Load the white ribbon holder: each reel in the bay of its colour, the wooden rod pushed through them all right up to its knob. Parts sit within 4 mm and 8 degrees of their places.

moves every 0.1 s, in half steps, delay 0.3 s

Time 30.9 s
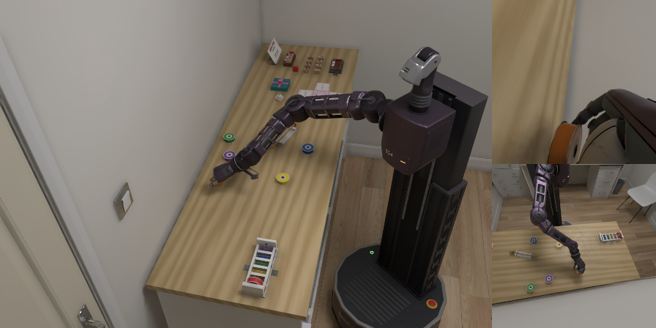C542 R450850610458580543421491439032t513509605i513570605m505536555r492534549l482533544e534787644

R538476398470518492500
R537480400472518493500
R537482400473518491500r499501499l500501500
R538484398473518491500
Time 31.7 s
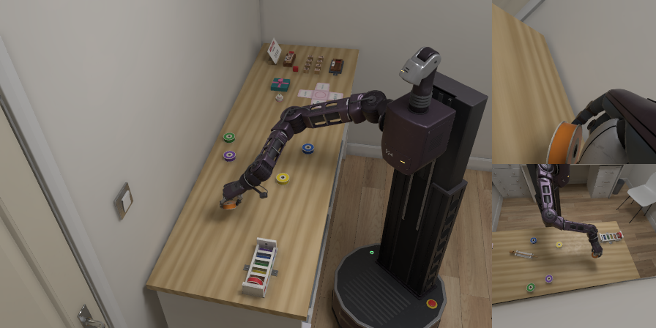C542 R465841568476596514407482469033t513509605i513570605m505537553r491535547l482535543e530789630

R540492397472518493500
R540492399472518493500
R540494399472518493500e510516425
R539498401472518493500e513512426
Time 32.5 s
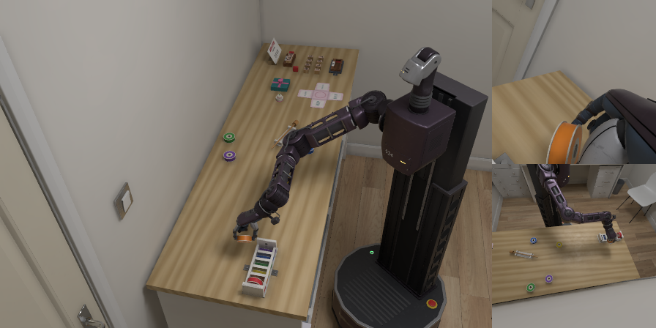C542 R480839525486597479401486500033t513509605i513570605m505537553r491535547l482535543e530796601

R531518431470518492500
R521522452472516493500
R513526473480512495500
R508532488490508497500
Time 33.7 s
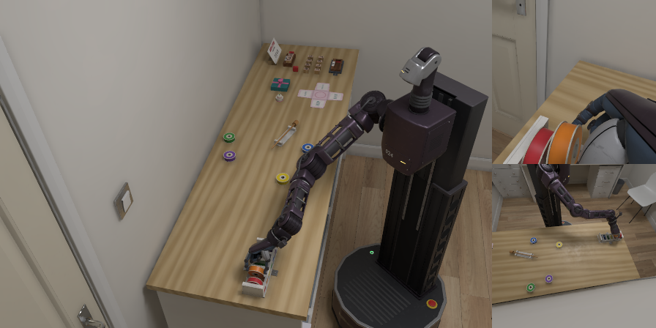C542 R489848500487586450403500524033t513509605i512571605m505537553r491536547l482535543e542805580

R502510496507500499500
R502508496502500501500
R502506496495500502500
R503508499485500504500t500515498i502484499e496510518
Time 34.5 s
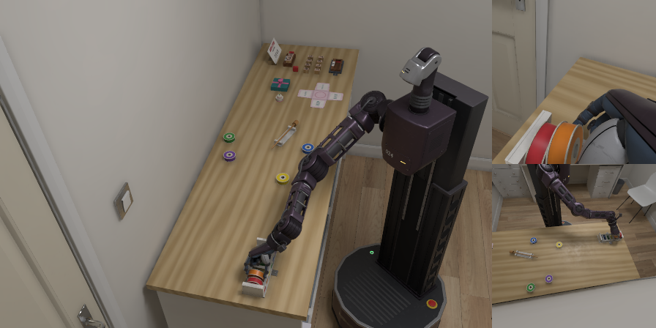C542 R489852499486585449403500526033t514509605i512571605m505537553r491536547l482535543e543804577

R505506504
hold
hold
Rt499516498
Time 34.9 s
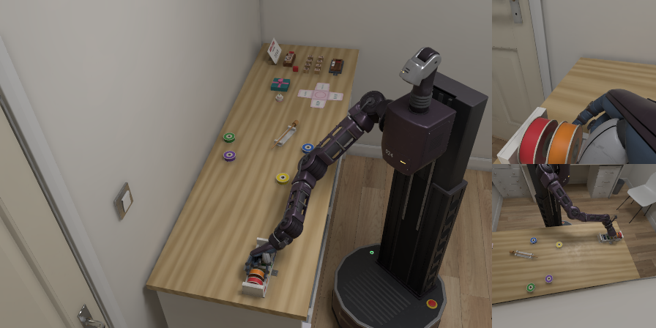C542 R489855501483575436403500526033t513509604i512571605m505537553r491536547l482535543e543810584

Rt500508500i501492500
Rt501500500i500499500
Rt501498500i500502500
Rt501496500i500504500
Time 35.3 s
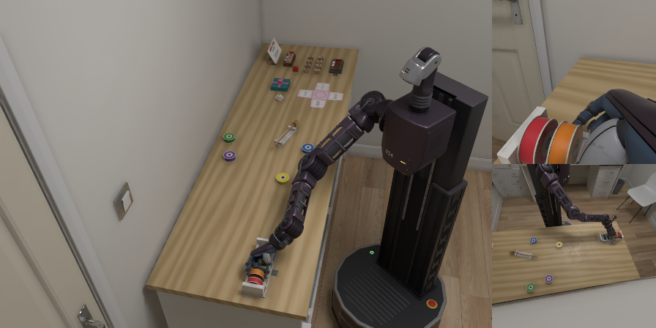C542 R489855501483575436403500526033t512509604i512571605m505537553r491536547l482535543e544811585

Rt500489500i500510500m500499502r500500501l500500501
Rm500500505r500497503l500499503
Rt499494500i500505500m500500505r500499504
Rm500500505r500498504l501499504
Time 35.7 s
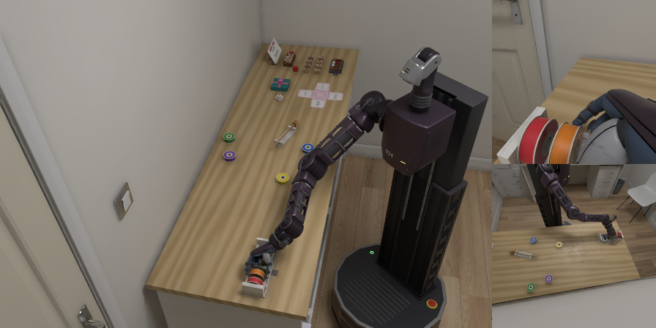C542 R489855501483575436403500526038t513505605i512574606m505537553r491536547l482535543e543811585

Rm500500505r500500505l501499503
Rl500500502
R502490501m500500502r500500502l500500501
R502474501r500500502l500500501
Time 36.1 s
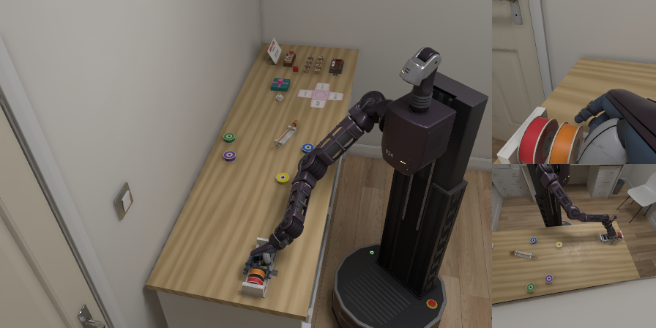C542 R489855501483575436403500526050t513497605i512582606m505537559r491534552l482533547e543810585

R503456499r500500501
R503442499
R503438499l501500501
R503442499e482478509
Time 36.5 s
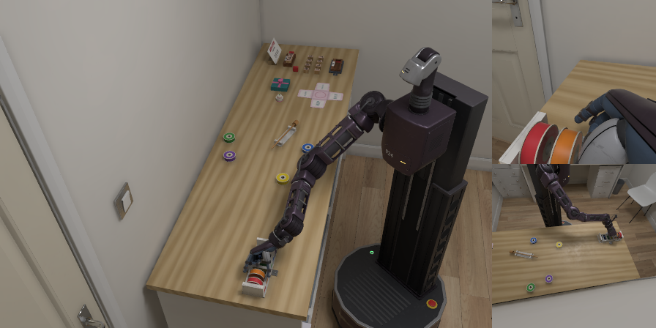C542 R489852501483575436403500526050t513497605i512582606m505537562r491534555l482533549e543810586

R503458499e484480506
R502480501
hold
hold
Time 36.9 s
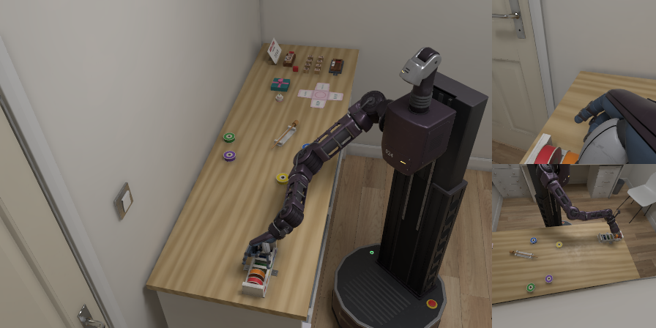C542 R489840501483575436403500526050t513497605i512582606m505537562r491534555l482533550e539806587

R504498497
hold
B497497501
B488490502
B477481504
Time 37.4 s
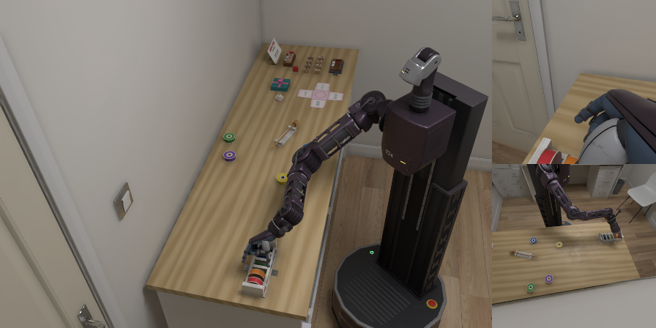C542 R489838500483575436403500526050t513497605i512582606m505537562r491534555l482533550e538805588

B472477505
B476480505
B488489502
hold
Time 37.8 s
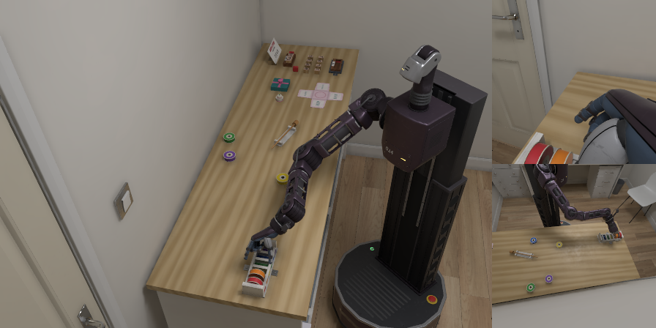C542 R492839506484575436403500525050t513497605i512582606m505537562r491534555l482533550e540805593

hold
hold
hold
hold
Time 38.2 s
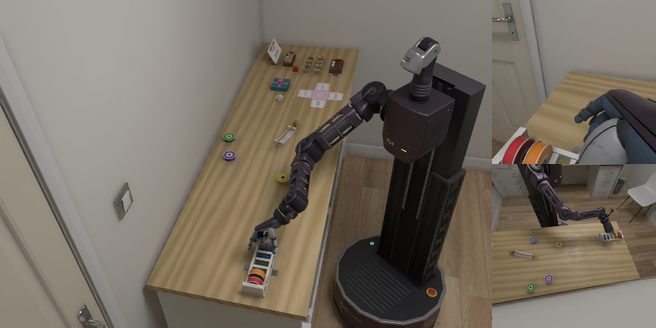C542 R494838513484575436403500524050t513497605i512582606m505537562r491534555l482533550e542805600

hold
hold
hold
hold
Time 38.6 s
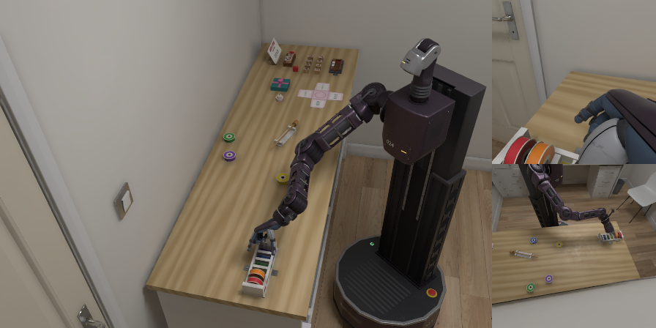C542 R494838513484575436403500524050t513497605i512582606m505537562r491534555l482533550e542805600

hold
R503494504504496504500
R504490509512490508500
R509486522519484512500
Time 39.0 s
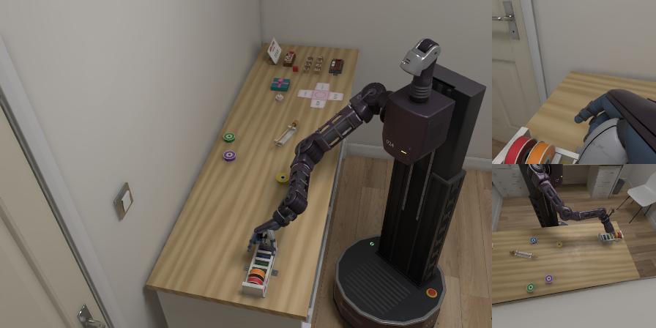C542 R494838512484575436403500524050t513497605i512582606m505537562r491534555l482533550e542805600

R511486537521480515500
R514488552525476517500
R517490560527474518500
R518492567527476518500
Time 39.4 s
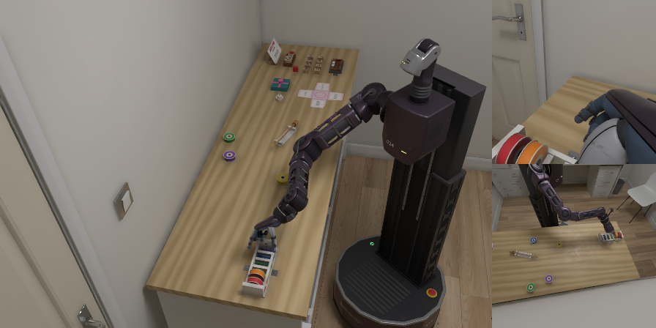C542 R494837516484580442402492516050t513497605i512582606m505537562r491534555l482533550e540804603

R520496572525476517500e480480575
R520498577527476518500
R521498580527476518500
R520500581527476518500
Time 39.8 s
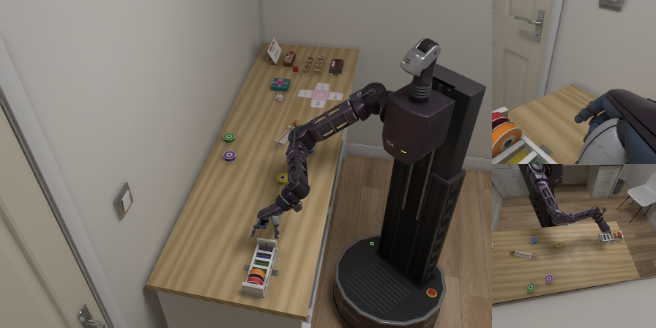C542 R497835529482587455402478496050t513497605i512582606m505537562r491534555l482533550e536802616

R522502582525476517500
R521504584525476517500
R523504585527476518500
R522506587527476518500e509464580
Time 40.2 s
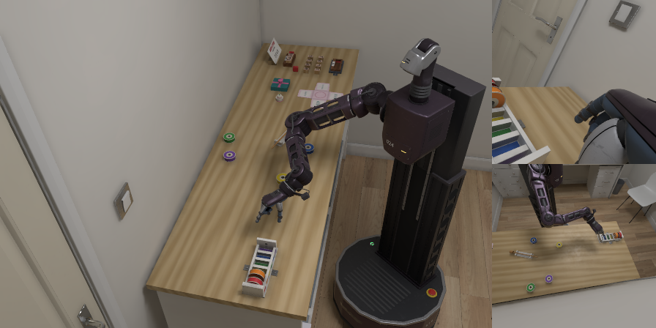C542 R501835546477592469409469474050t513497605i512582606m505537562r491534555l482533550e534798632

R523508585528476516500
R522508587528476516500
R523508585527476518500
R523510588527476518500
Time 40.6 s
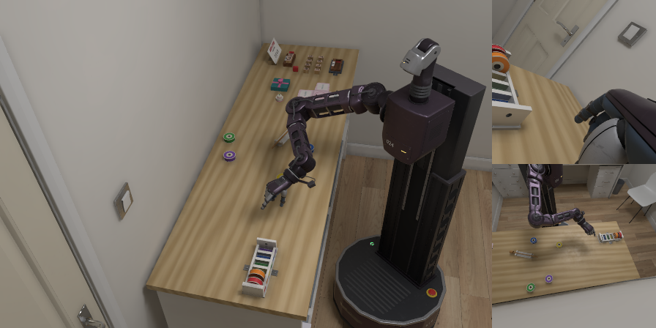C542 R505837565470594482419465453050t513497605i512582606m505537562r491534555l482533550e535792649

R523512585525476517500
R523514585525476517500
R521514584527476518500
R522516582527476518500
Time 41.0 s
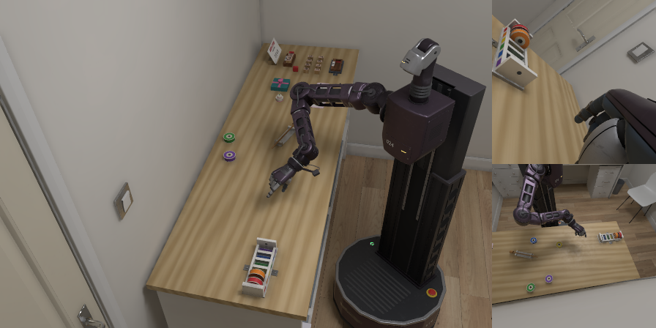C542 R510839584460592494434467433050t513497605i512582606m505537562r491534555l482533550e541785665

R521518580527476518500
R519520579527476518500
R519522574528476516500
R519524570528476516500
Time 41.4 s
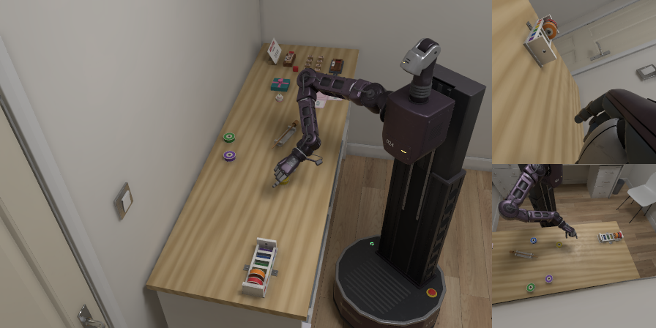C542 R514842602449586503451473417050t513497605i512582606m505537562r491534555l482533550e548777677

R517526564525478517500
R514528554525478517500
R511530541523480516500
R507528526519484512500
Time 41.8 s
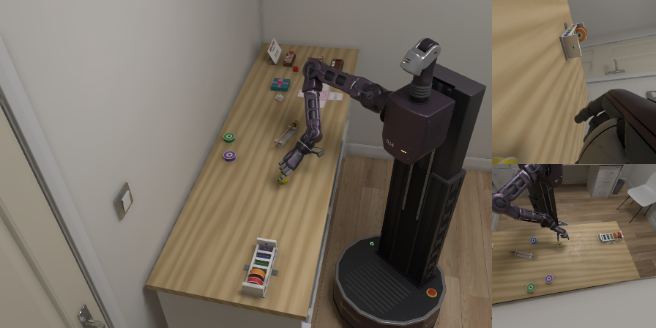C542 R517846617438578509469486406050t513497605i512582606m505537562r491534555l482533550e555770685

R505524513513486509500
R503514504508492506500
hold
hold
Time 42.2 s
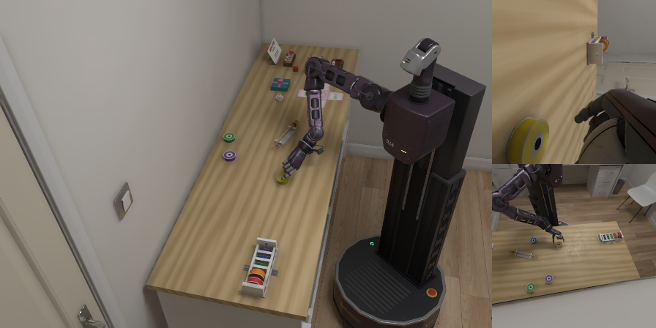C542 R519852625429570511483498401050t513497605i512582606m505537562r491534555l482533550e557768686

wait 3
R499500497
hold
R500500496
hold
hold
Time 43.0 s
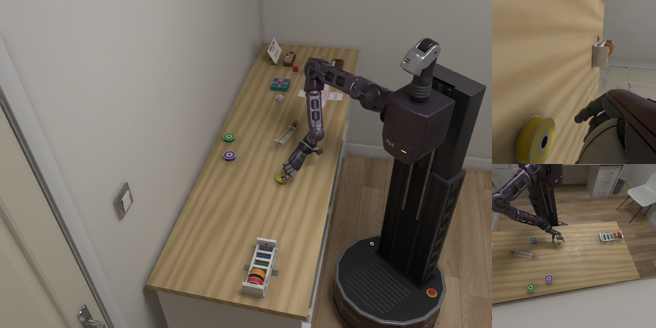C542 R519853626427568510486500401050t513497605i512582606m505537562r491534555l482533550e556769686

R501520498
R499540497501500498500
R499548497
R501540498
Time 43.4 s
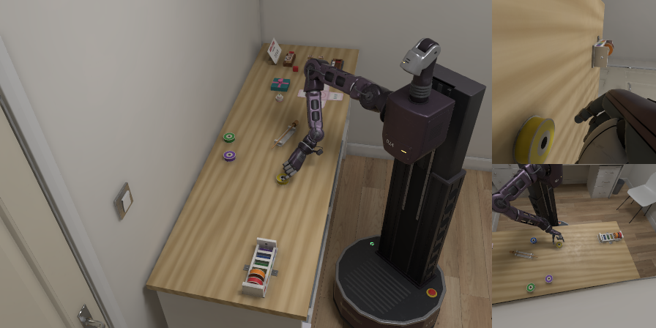C542 R519853625427568510486500401050t513497605i512582606m505537562r491534555l482533550e556770686

R503522499
hold
R501500498
hold
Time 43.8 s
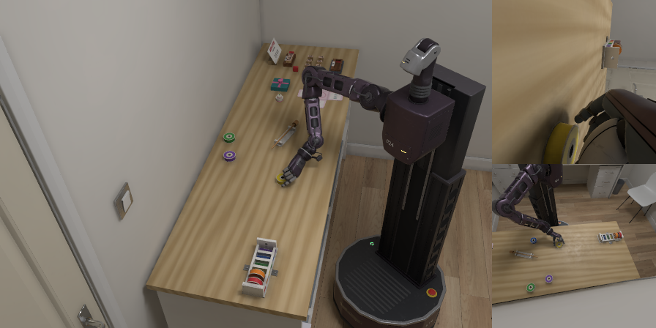C542 R519862625428569511486500401050t513497605i512582606m505537562r491534555l482533550e554776683

Rt500505500i500496500
Rt500511500i500490500
Rt500510500i500490500
Ri500495500
Rt500503500i500498500
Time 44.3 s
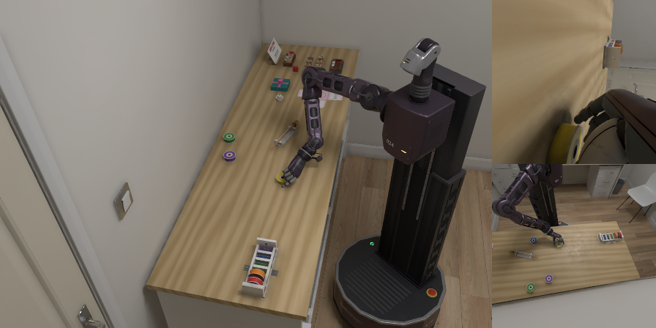C542 R519863625428568511486500401045t513500605i512579606m505537562r491534555l482533550e554777682

Rt501508500i501492500m500500498r500500498l500500498
Rt501514499i501486499m500500497
Rr500500497
R501496498t500515498i501485498m500500497l501500498
R501480498500502500500r500500498
R500460496496504498500m500500497r500500498l501500498
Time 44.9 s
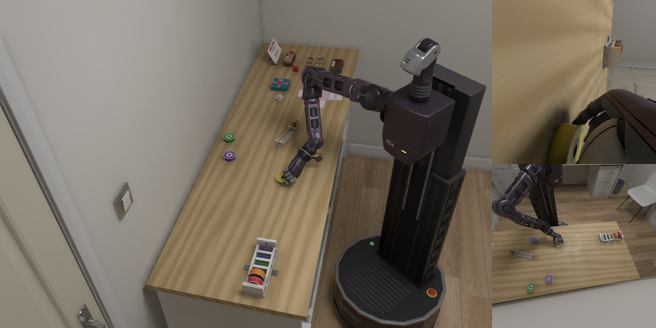C542 R519863625428568511486500401033t513508605i513571606m505537560r491534554l482533549e554776682

R498454486490510493500r500500498l500500498
R494458472483518489500
R488464456479524488500m500500498r500500498l500500498
R486466442479526485500
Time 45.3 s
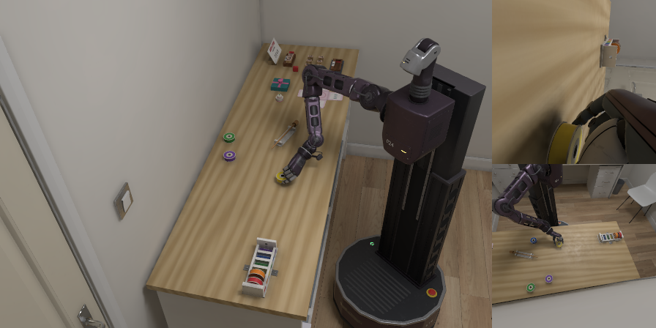C542 R519859625428569511484499401033t513509605i513570605m505537557r492534552l483533546e555774684

R483470431477526484500
R482472424477526484500m500501498r500501498l500501499
R482476420477524484500
R482478415476524486500e462530454
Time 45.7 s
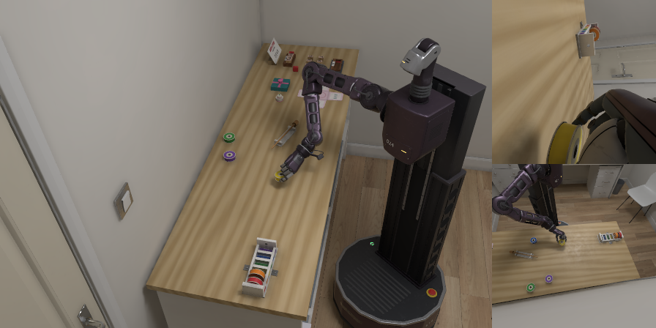C542 R517851617437577511469488406033t513508605i513570605m506537554r492534549l482533544e554773683

R480480414478526487500e460532446
R477478411476526486500
R478482409477526484500
R478482409477526484500
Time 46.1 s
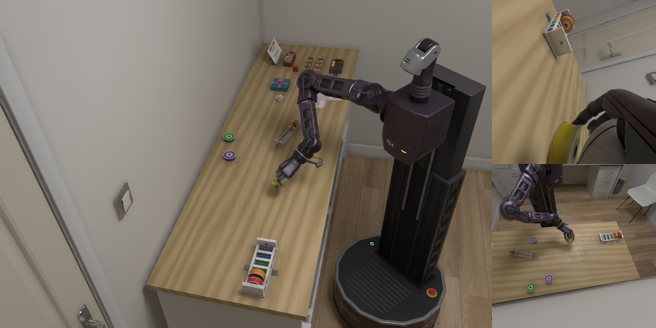C542 R513846601448585508450478416033t513508605i513570605m506538553r492535548l482534543e548780676

R479484407477526484500
R479486407476526486500
R479486407478526487500
R481488408478524487500e481522417
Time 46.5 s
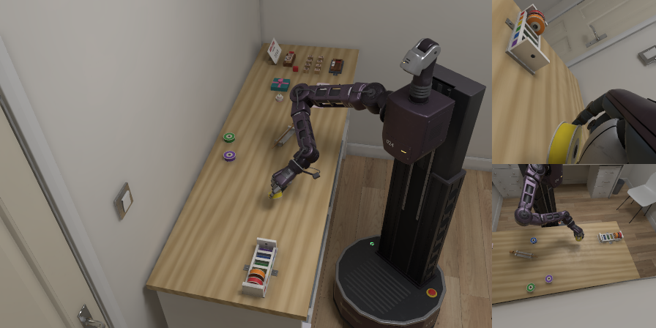C542 R508843582459591502433471432033t513508605i513570605m506538553r492535548l482534543e540787662

R481490408476524486500e485518414
R479490407476526486500
R480492410477526484500
R481494412477526484500
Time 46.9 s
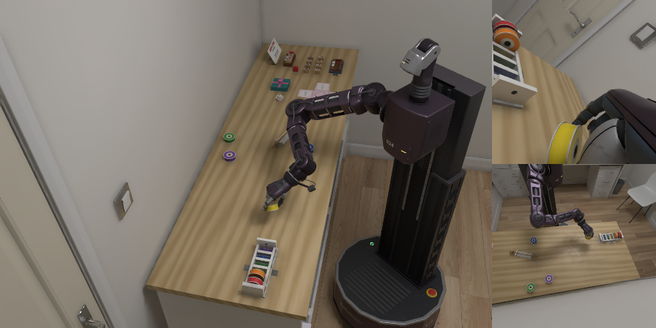C542 R504840563469595493418470451033t512508605i513570605m506538553r492535548l482534543e535794645

R481496412476526486500
R482496415476526486500
R482498415476526486500
R482500420478524487500e518502415
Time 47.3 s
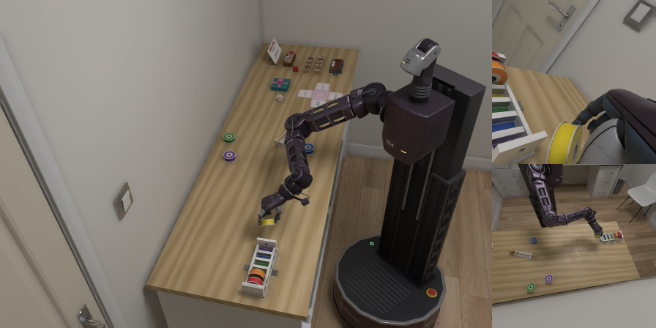C542 R499839543478596482408473472033t512508605i513570605m506538553r492535548l482534543e534798626

R485504423476524486500e519498416
R485506428476526486500
R486510435476526486500
R486512442478526487500t502515499r500501499l500501499
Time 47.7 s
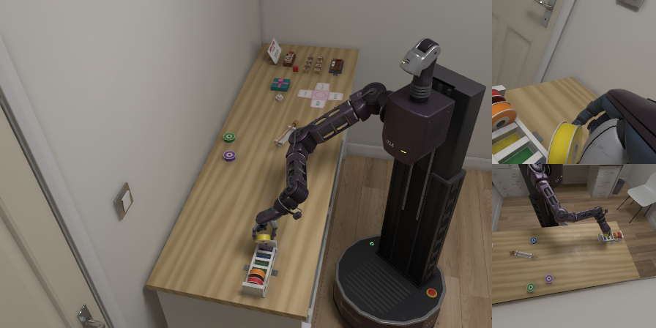C542 R495839525484594469402481494033t512509605i513570605m506538553r492535548l482534543e537800608

R492516458479524488500
R495522473481520488500
R499528488487512494500
R499532497
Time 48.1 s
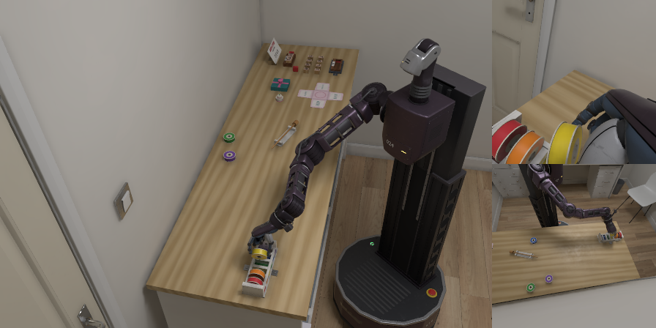C542 R492841511487589457401493515033t513508605i513570605m506538553r492535547l482535543e543800592

R502522501
hold
hold
hold
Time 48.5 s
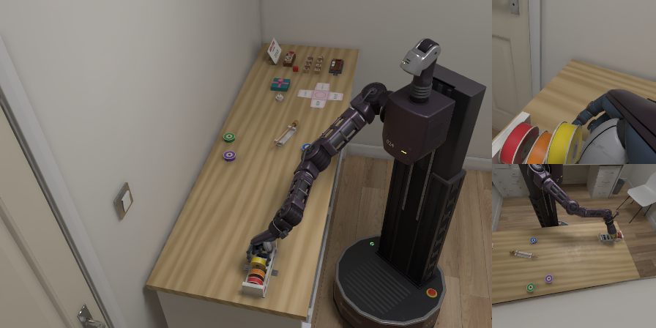C542 R491847507488586450403501524033t513508605i513570605m506538553r492535547l482535542e547801586

R502498501500502500500
hold
R503500499503500499500
R500506500507498499500t500515498r499501500
R501510498510498498500
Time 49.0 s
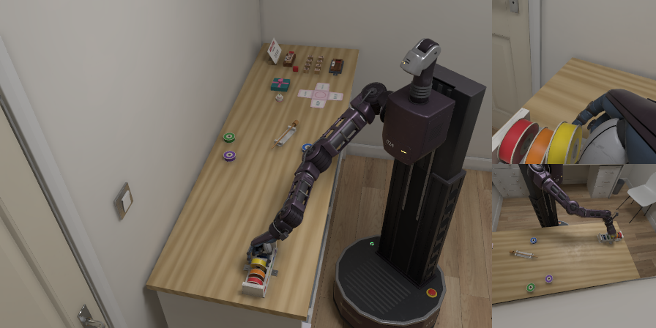C542 R491848507488586450403501525033t513508605i513570605m506538553r492535547l482535542e547801585

R502510496507498499500
R502508496
R502506496495500502500
R503508499485500504500
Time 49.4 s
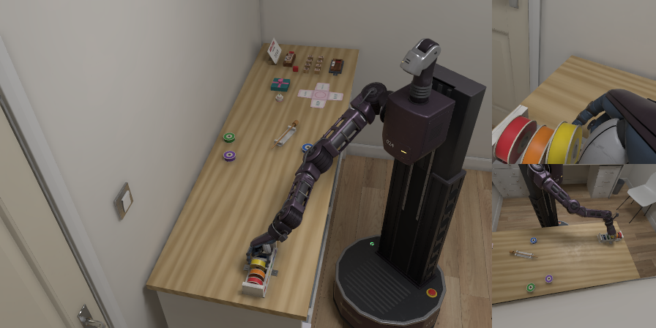C542 R491850507489588453403501524033t513508605i513570605m506538553r491536547l482535542e548800583

R504512506478500505500
R504516511475500505500
R505518513474500507500
R506516510479500505500
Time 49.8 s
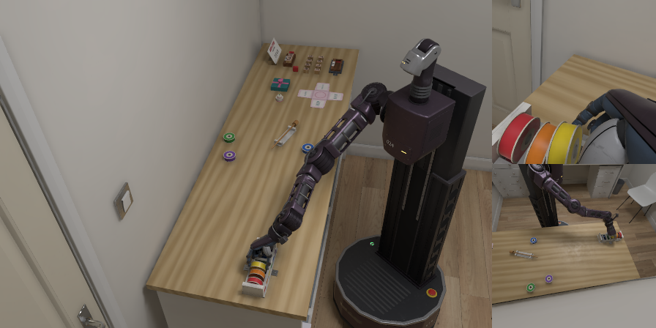C542 R491851507488586450403500524033t513508605i513570605m506538553r491536547l482535542e549801583

hold
R504500500497500501500
hold
hold
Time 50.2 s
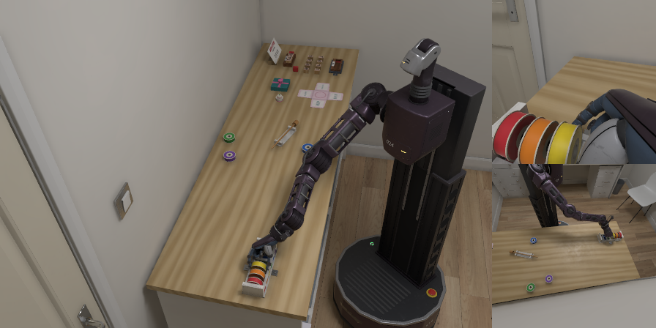C542 R491855509485576437403500524033t513508605i513570605m506538553r491536547l482535542e548808591

Rt500508500i501493500
Rt501500500i500499500
Rt500498500i500502500
Rt500496500i500504500
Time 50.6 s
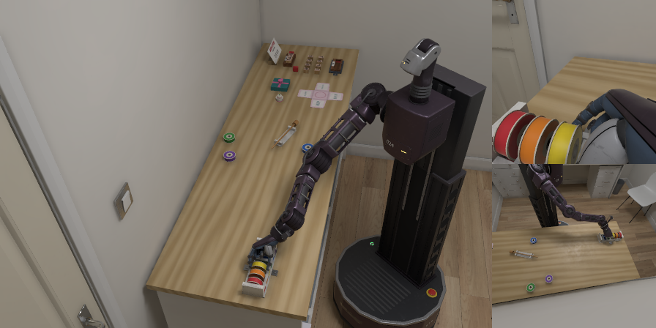C542 R491855509485575436403500524033t513508605i513570605m506538553r491536547l482535542e548809592

Rt500490500i500510500m500499502r500500501l500500501
Rm500500505r501497503l500498504
Rt500494500m500500505r500499504l500499503
Ri500501500m500500505r500499503l501499505
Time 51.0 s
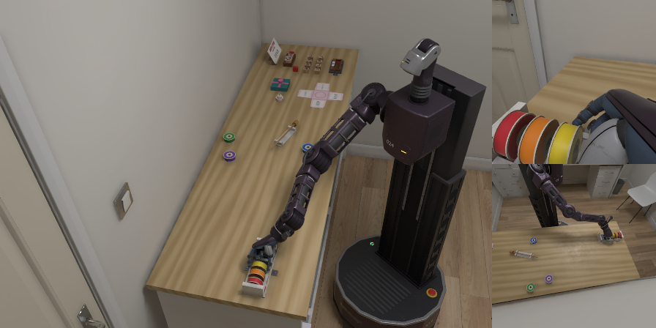C542 R491855509485575436403500524039t513505605i513574606m506538553r491536547l482535542e548809592

Rm500500504r500501504l500500503
Rm500499504r500499504
R502486501r500499504l500500501
R502464501r500500502e483488512
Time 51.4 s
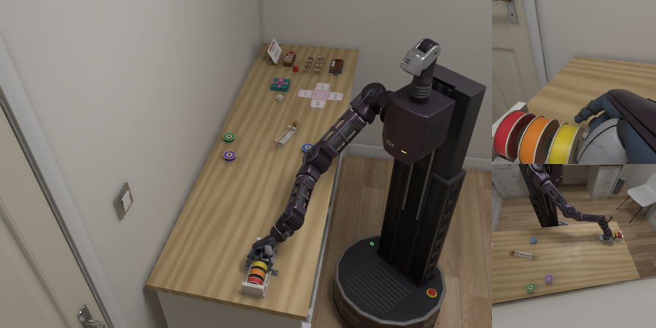C542 R491855509485575436403500524050t513497605i513581605m506537559r491534551l482534547e548809592

R499452511506498501500r500500501l501500501e474482521
R496460530520494501500e471480528
R492470556530492504500e465480543
R486476582534492504500l500499501
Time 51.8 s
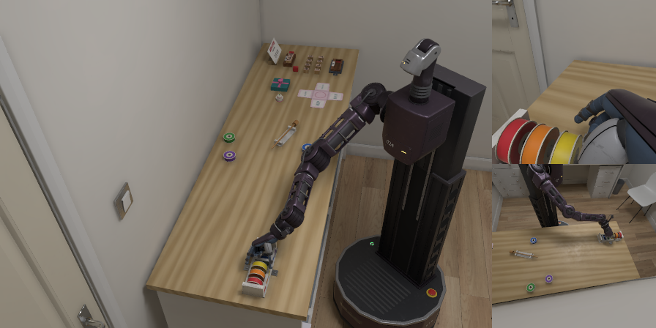C542 R491850509484575436403500524050t513497605i513581606m506536562r492534555l482534549e547808593

R483480601534492504500
R482484607532490503500
R482488607529492501500
R481488606529492501500
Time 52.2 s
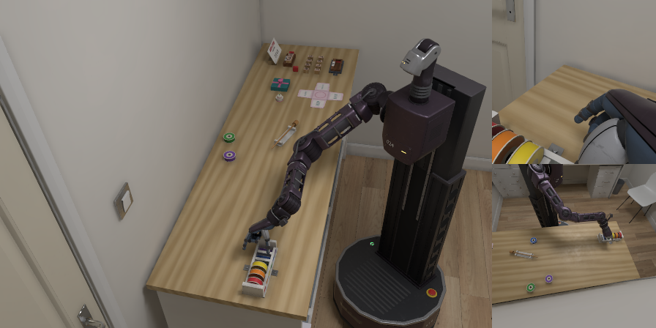C542 R488845523486587452402494518050t513497605i513581606m506536562r492534555l482533550e540804602

R481490606528492503500e480470581
R483492606526492502500
R482492607524494501500
R482492607526494502500
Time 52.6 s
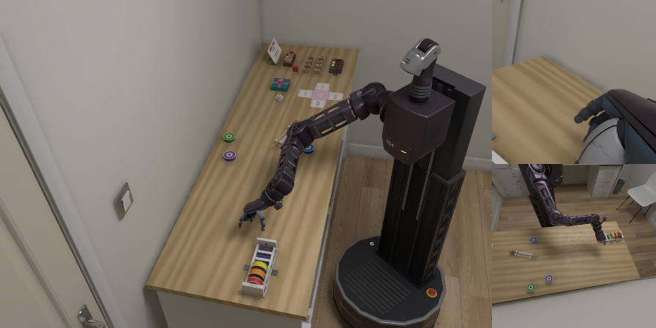C542 R484843546487595470401490510050t513497605i513581606m506536562r492534555l482533550e535801620

R482492607526494502500
R483494606524494501500
R481496605523494503500
R481496606523494503500
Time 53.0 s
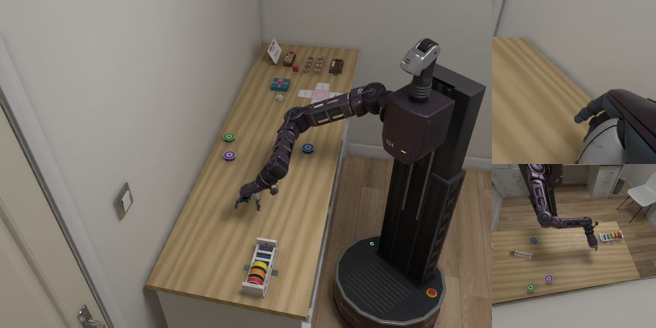C542 R480841569487598487401487503050t513497605i513581606m506536562r492534555l482533550e533795636

R483498606524494501500e512466562
R482498607524494501500
R482496607523494503500
R482498607525494504500
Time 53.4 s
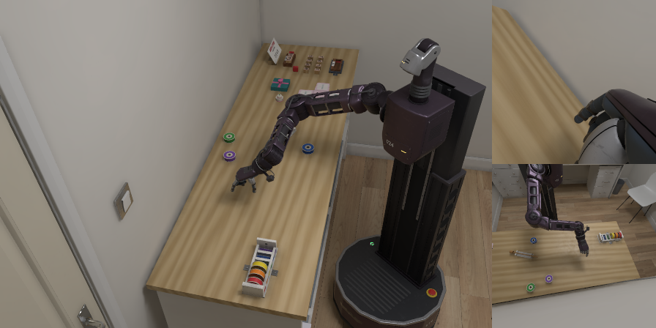C542 R476841592486599503401486497050t513497605i513581606m506536562r492534555l482533550e535790651

R482500607526494502500
R481500605524494501500
R481502605523494503500
R483502606523494503500
